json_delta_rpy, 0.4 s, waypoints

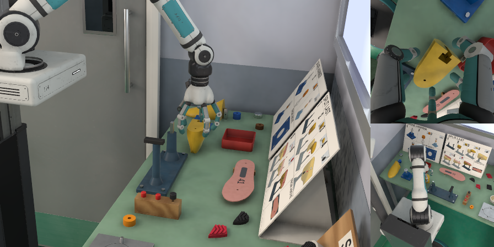R 539 274 935, 0 0 -100, 94 -34 0, 98, tips 0 -53 146, 70 -23 147, 31 42 147, -39 53 147, -62 -21 147. Base. Camera 820 -1131 1521, -21 90 -37, 97 24 3

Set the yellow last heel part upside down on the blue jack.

{"arm": {"position": {"x": 0.7, "y": -0.5, "z": -17.1}, "rotation": {"roll": 0.4, "pitch": -0.2, "yaw": 0.0}, "thumb": {"thumb_x": 0.0, "thumb_y": 0.3, "thumb_z": 0.2}, "index": {"index_x": -0.4, "index_y": 0.0, "index_z": -0.2}, "middle": {"middle_x": -0.5, "middle_y": -0.4, "middle_z": 0.0}, "ring": {"ring_x": 0.2, "ring_y": -0.5, "ring_z": 0.0}, "little": {"little_x": -0.5, "little_y": -0.3, "little_z": 0.1}}}
